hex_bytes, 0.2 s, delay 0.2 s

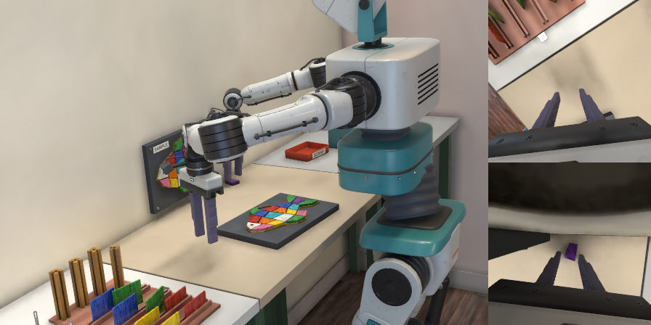R -91 714 2145, -9 99 6, 62 1 78, 44. L -147 676 1569, 0 100 0, -58 0 81, 49. Base. Camera 751, -2 30 95, 100 8 0

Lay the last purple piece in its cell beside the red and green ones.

7FA804851800800800A7E8008008008008008009D6800800800
